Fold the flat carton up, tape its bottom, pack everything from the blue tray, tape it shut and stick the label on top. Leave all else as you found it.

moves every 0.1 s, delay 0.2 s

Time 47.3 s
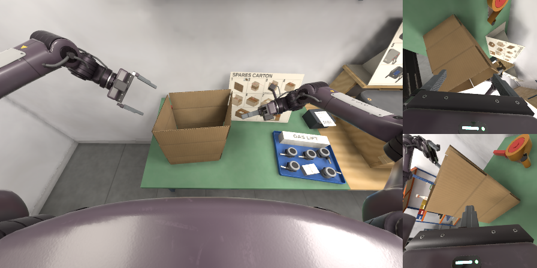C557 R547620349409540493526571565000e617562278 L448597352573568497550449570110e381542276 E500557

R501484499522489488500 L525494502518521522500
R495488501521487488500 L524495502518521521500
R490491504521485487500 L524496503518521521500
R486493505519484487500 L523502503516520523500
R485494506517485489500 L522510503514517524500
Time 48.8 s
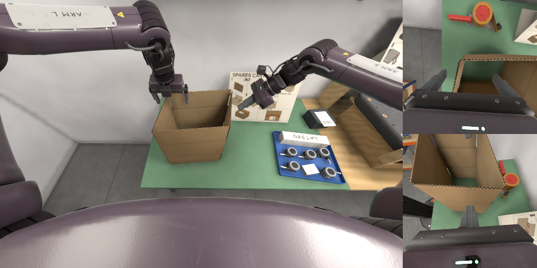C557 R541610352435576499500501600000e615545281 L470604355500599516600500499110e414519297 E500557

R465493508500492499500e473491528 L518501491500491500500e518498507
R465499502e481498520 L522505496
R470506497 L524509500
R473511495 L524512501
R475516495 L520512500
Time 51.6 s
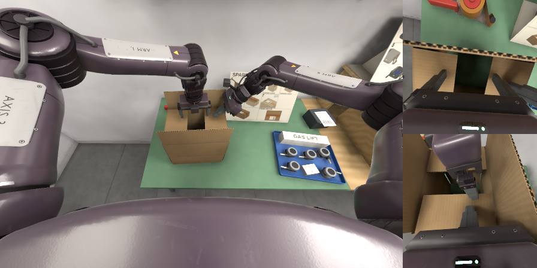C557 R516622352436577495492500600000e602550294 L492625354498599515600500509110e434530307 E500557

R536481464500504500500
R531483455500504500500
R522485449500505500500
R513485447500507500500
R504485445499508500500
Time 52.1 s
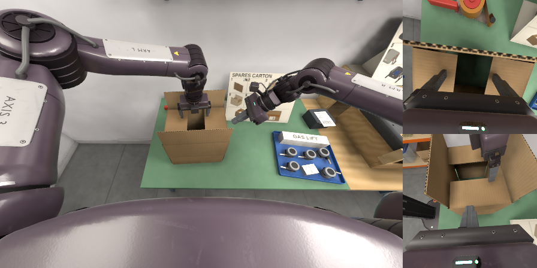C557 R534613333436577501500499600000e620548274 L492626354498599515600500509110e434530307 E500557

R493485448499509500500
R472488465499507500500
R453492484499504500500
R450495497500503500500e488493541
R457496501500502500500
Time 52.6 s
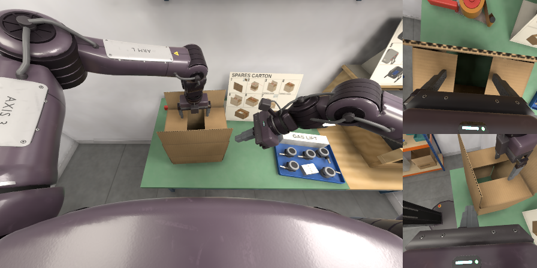C557 R529606310437577510515500599000e629549252 L492625355498599516600500509110e434530308 E500557

R469496502
R479496504
R489497514
R495498524
R497504528
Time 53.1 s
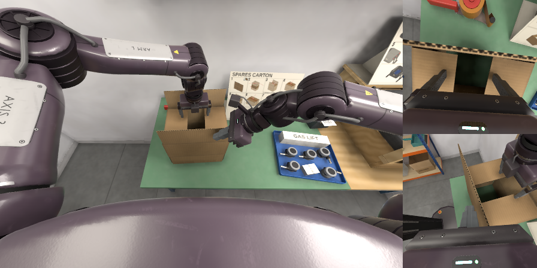C557 R511603312437577511517500599000e622545270 L492625354498599515600500509110e434530307 E500557

R497511529
R498518525
R498523521
R499525518
R499527515
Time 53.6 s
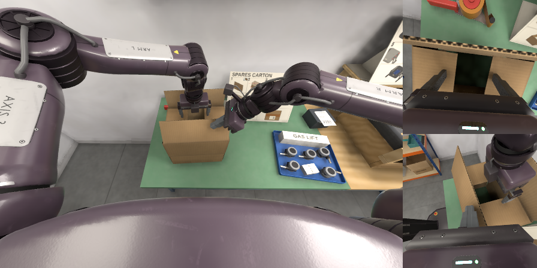C557 R510608327436576511517500599000e617546278 L492625355498599516600500509110e434530308 E500557

R499529510e492507511
R500529506e493506509
R500524501
R500516498
R500509497
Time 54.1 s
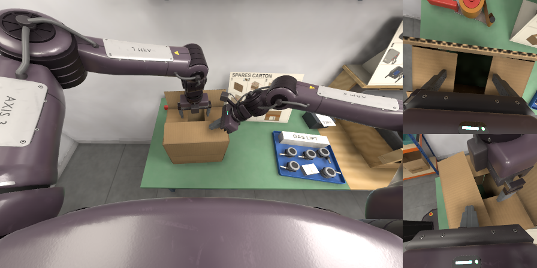C557 R510621334436576512517499599000e614550283 L492625354498599515600500509110e434530307 E500557

hold
hold
hold
L496488501500501500500
L495472503500502500500
L494455506500502500500e497475491
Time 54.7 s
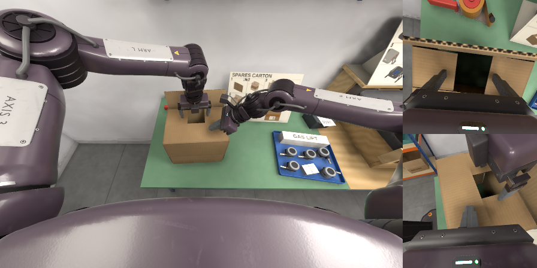C557 R509623334436576512517499598000e614552284 L492625355498599515600500509110e434530308 E500557

L491446508500503500500
L489445517e506469487
L488452527e516475490
L492471539e527496501
L495494547
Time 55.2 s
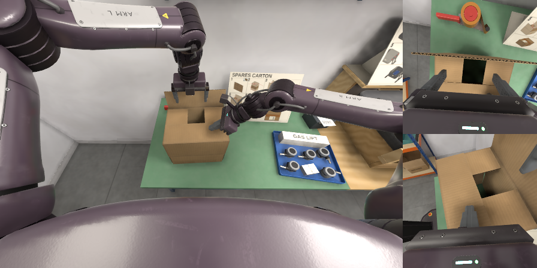C557 R510623334436576512517499598000e614552284 L489602360499599516600500505110e433517302 E500557

L497514535
L498526513
L498522495
L499507485
L500500477
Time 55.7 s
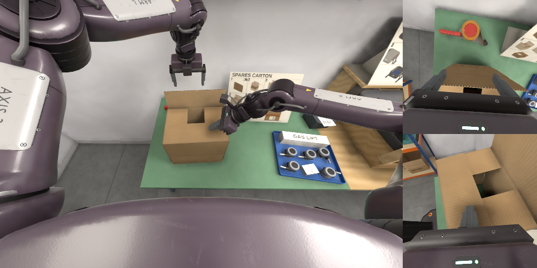C557 R509623334436576512517499599000e613552283 L486600377499599515600500505110e445521304 E500557

L500504471
L500512470
L500519470
L501524472
L501527474
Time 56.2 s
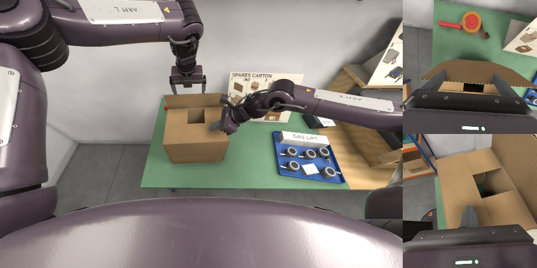C557 R509623334436576512517499599000e614552284 L487604366499599516600500505110e434519304 E500557

L500529478
L500531482
L499529488e500511504
L499525494
L499517497
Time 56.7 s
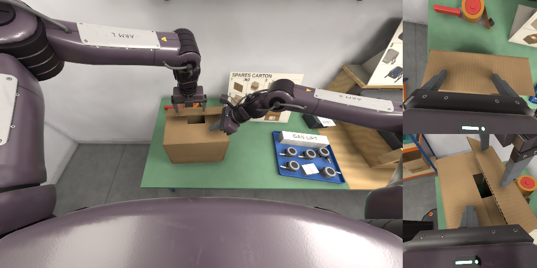C557 R510623334436576511517500599000e614552284 L488618354499599517600500505110e429525305 E500557

hold
hold
hold
R500503498 L499490502
R500498496 L499476506
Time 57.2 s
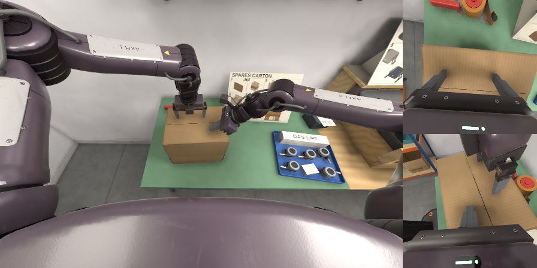C557 R509623334436576511517500599000e614552284 L488624352499599516600500505110e429527306 E500557

R500491494 L497462516
R500486493 L494454522500500500460
R501483490 L484450520500498499460
R501480488 L472453513499493497460e491477487
R501478485 L458471504496484492500e474485485
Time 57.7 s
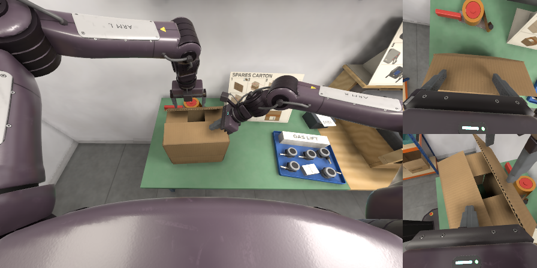C557 R510619332437577511517500598000e614550282 L487609358499599515600500505110e430521303 E500557

R503478483 L448491496494476488460e457502487
R509480486500497500500 L446502494493472487470e451514487
R516483490500494500500 L450503494493471486500e455517485
R523486493500492500500 L454503494492471486500
R526487494500492500500 L456502493492471487500
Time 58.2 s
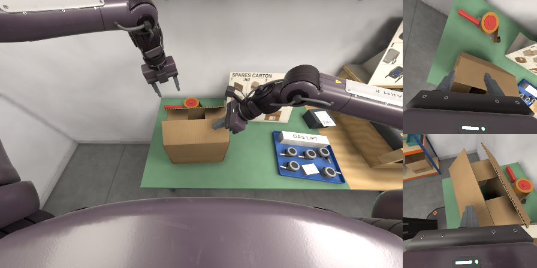C557 R513608325437577510516500599000e619546276 L464596361511599509591486539062e412517295 E500557

R526488497500493500500 L457502494493470487500
R525488501501495500540 L457502495493471486500
R524490506502500499540 L456502495493471486500
R524491511503503499540 L456501496493471487500
R522492516505507499540 L457501496493471487500
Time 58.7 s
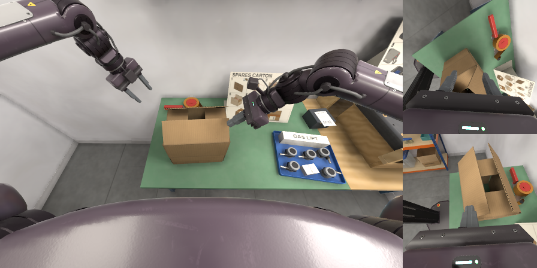C557 R526600324436577503503499600000e624545267 L439597358533594508549476583061e389528282 E500557

R520494519505510499540 L456501496493471486500e482513476
R516495518505511499540 L454501496493471486500
R513496517505511499540 L453501497493472487500
R511498515504509499540 L452502497493473487500
R510498513503508500540 L454501497494475488500
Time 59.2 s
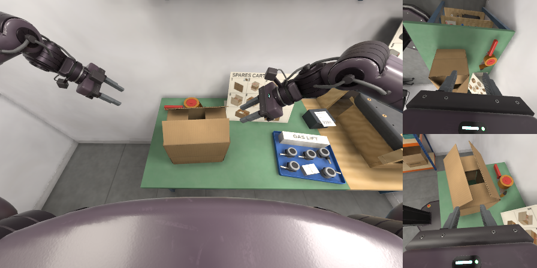C557 R538597333439577518517490598055e627545260 L414599357550584520490483598061e377537267 E500557

R508498509503506500500 L463501497495480491500
R506498506502504500500 L474500497497486494500
R504499503501503500500 L487500498498493497500
hold
hold
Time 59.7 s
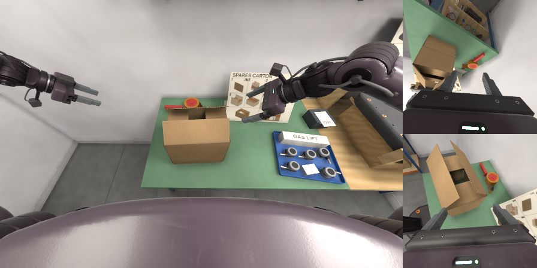C557 R543596340443576530530485594109e628546258 L392600356555577533449500586061e373543259 E500557

hold
hold
hold
R501499498 L501498499
R501499498
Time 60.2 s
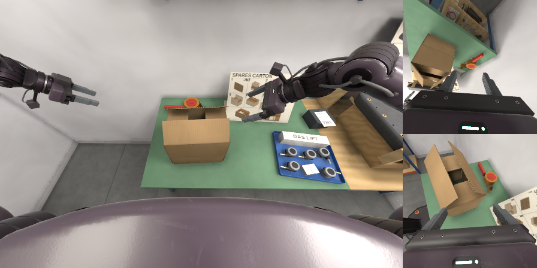C557 R543596340443576531531485594109e628546258 L391600356555577533447501585061e373543259 E500557

hold
L501499498
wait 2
B501501497
B502506487
B504512474
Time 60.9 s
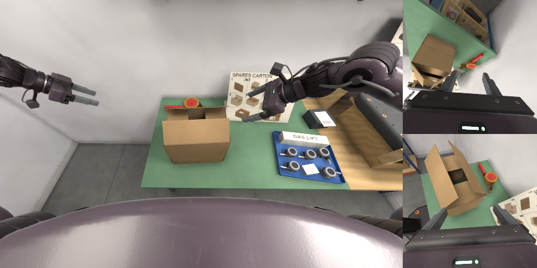C557 R543596340443576531531484594109e628546258 L391600356555577533447501585061e373543259 E500557

L500500500 B507518460
B510523449
B511528440
B513531434
B514532429
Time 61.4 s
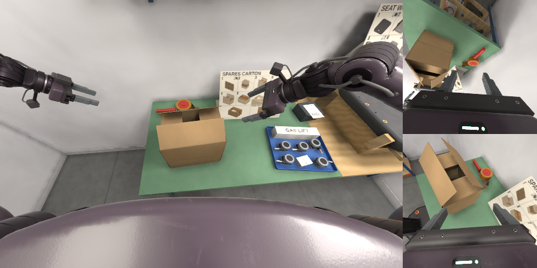C557 R543596340443576531531484594109e627546258 L391599356555577534447501585061e372543260 E500557

B514532428
B513531429
B513530434
B511527441
B509522450
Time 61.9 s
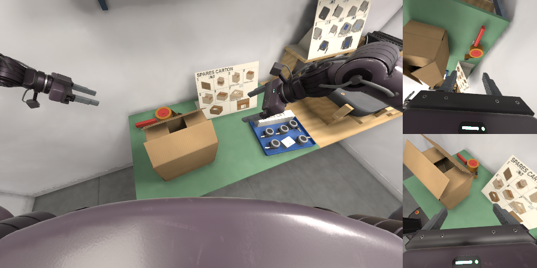C557 R543596340443576531531485594109e628546258 L391600356555576533447501585061e373543259 E500557

B507517461
B505512474
B502506487
hold
hold
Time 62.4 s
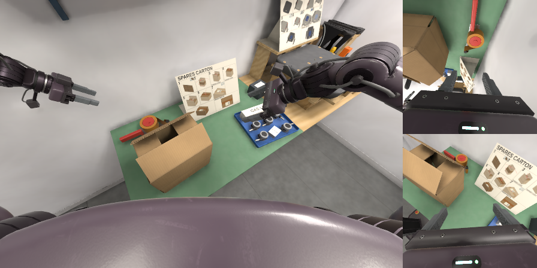C557 R543596340443576531531484594109e629546257 L391600356555577533447501585061e373543258 E500557

hold
hold
hold
hold
hold
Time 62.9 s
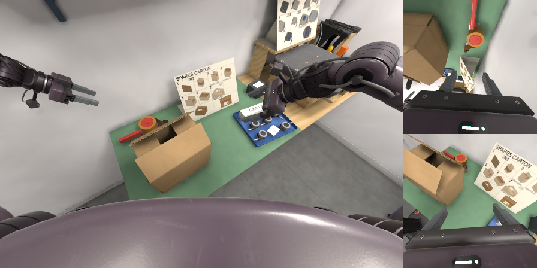C557 R543595340443576531531484594109e628546258 L391599356555577534447501585061e373543259 E500557

hold
L501512498
L501527499
L501541499
L501552499
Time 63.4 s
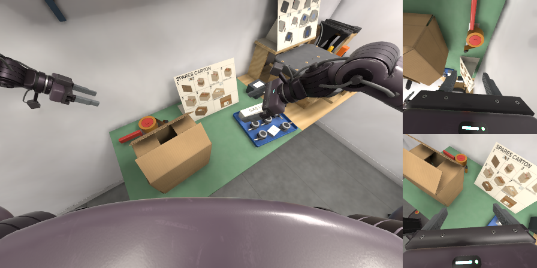C557 R543596340443576531531484594109e628546258 L391602356555577533447501585061e372544259 E500557

L501558499
L502560499
L503561499501499501500
L504560500
L505557501e510519521
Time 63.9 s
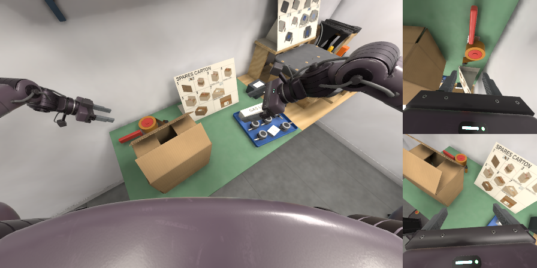C557 R543596340443576531531484594109e628546258 L391631356555576533448501585061e373551262 E500557

L506553502
L506541502
L504528501
L502513501
hold
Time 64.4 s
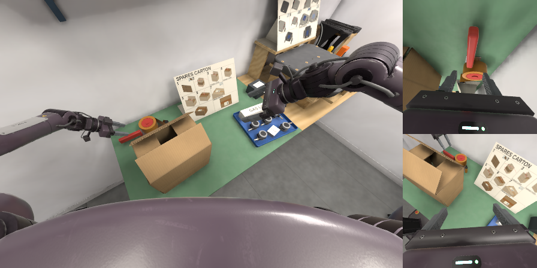C557 R543596340443576531531484594109e628546257 L394661357555577533447501585061e379562270 E500557

L501499499
hold
hold
hold
hold
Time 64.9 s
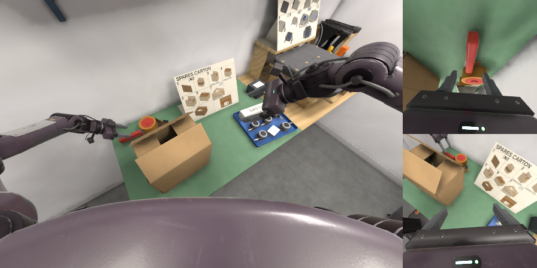C557 R543596340443576531531484594109e628546257 L394665358554577534447500585061e380564272 E500557

L500498500
hold
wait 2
L508511503
L514522506
L516525507500501500500
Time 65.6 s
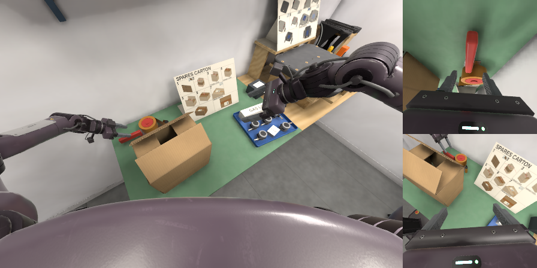C557 R543596340443576531531484594109e628546257 L394665358554577534447500585061e380564272 E500557

L514524506
L512521504
L508517503
L504509501
hold
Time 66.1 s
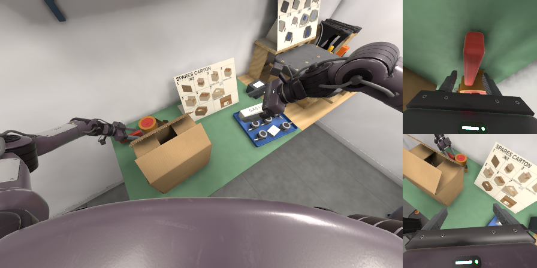C557 R543596340443576531531485594109e628546257 L401678361555577533448500585061e387574279 E500557

L500499499
L500499499501500500460
L500499499500500500460
L500499499500500500460
L501498499500500500460
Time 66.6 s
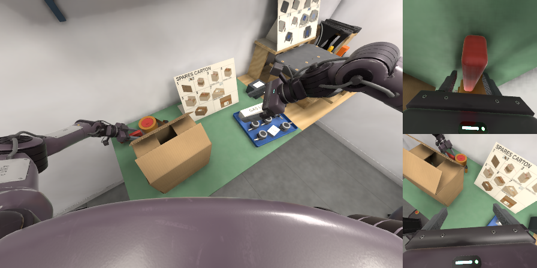C557 R543596340443576531531484594109e628546257 L402680362555576534448500585061e389576280 E500557

L501499498500500500460
hold
hold
hold
hold
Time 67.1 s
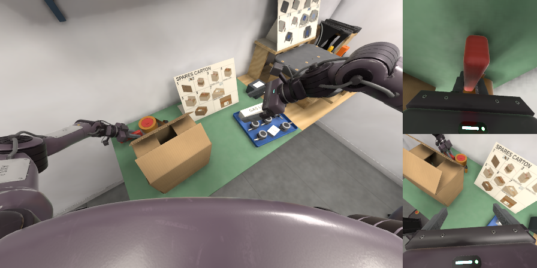C557 R543596340443576531531484594109e628546257 L402680362555576534448500585022e389576280 E500557

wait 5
L500488498
L499477497
L499470499
L499471498
L500481499
hold
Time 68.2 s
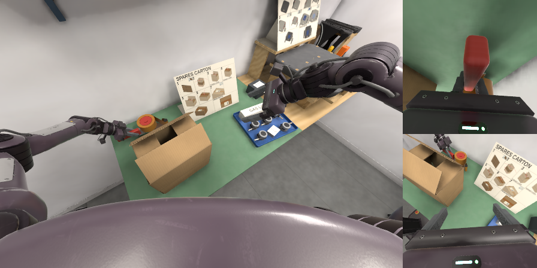C557 R543596340443576531531485594109e628546257 L402673361554577533447500585022e385570277 E500557

hold
hold
L501497499502500499500
hold
L499489497
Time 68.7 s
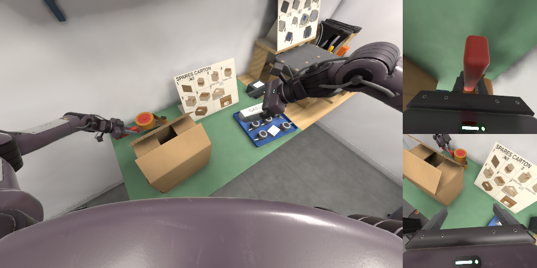C557 R543596340443576531531485594109e628546257 L401669361554577533448501585022e383568276 E500557

L496477496
L493461495502501500500
L491447493503502501500
L491438493505504503500e485469479
L494435495508508506500
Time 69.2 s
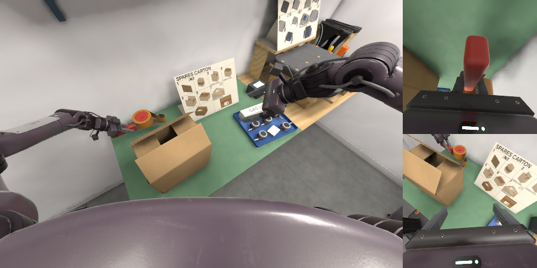C557 R543596340443576531531485594109e628546257 L399660360554577534448499585022e379563271 E500557

L498434498512512510500
L503435501515515514500
L506439504518518517500
L508446506520520519500
L509451507520520520500
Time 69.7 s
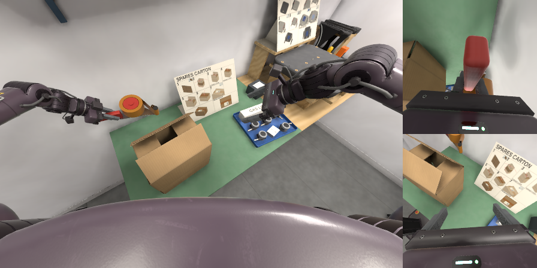C557 R543597340443576531531485594109e628546257 L397627359547580538467476591022e372549258 E500557

L510453507520520519500
L510454507520521519500
L509455506520520519500
L509455506520520519500
L510454506520520519500
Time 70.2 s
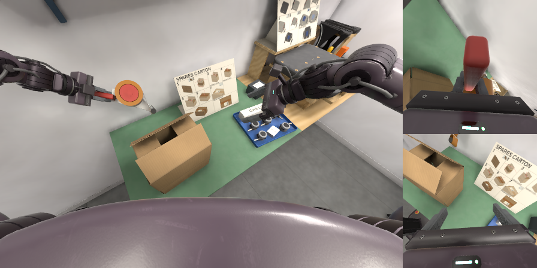C557 R543597340443576531531485594109e628546257 L401601363532579552519441578022e371546252 E500557

L511453507520520519500
L512452507520521519500
L512452506519520518500
L512452506518519517500
L510456505516516515500e503491503
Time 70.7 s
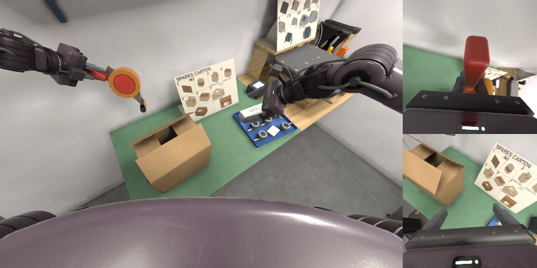C557 R543597340443576531531485594109e628546257 L406576367527568568569437536022e370545249 E500557

L508465503512512511500
L506476501508507506500
L503490500504503502500
hold
L500499498
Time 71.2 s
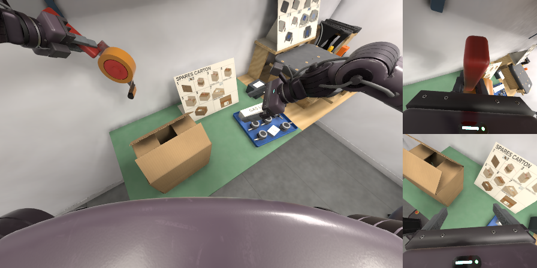C557 R543596340443576531531484594109e628546258 L410556370530557576588453501022e370541249 E500557

hold
B499498503
B496491512
L502497498499500499500 B491482525
L504496496 B487473539
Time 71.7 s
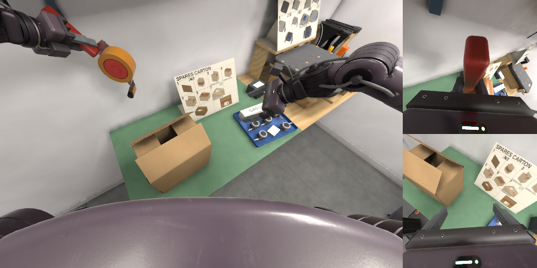C557 R543596340443576531531485594109e628546257 L411556370530556577588453499022e371542248 E500557

L505495495 B484465550
B481458558
B479452565
B478449571
B478448573
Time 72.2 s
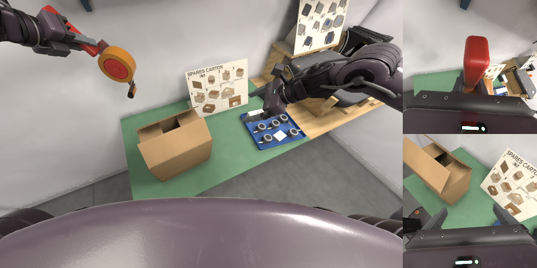C557 R544596340443576532531484594109e629546257 L411555370530557576588453500022e371541249 E500557

B478448573
B479450570
B481454564
B483459557
B485466548
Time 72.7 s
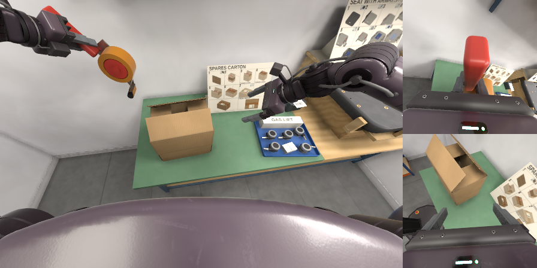C557 R543596340443576531531484594109e628546258 L410555371530557576588453500022e370541250 E500557

B488474537
B492483524
B496493511
hold
hold
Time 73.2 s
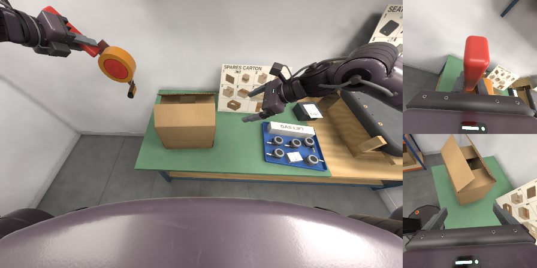C557 R543596340443576531531485594109e627546259 L410555371530557576589453500022e369541250 E500557

hold
hold
hold
hold
hold
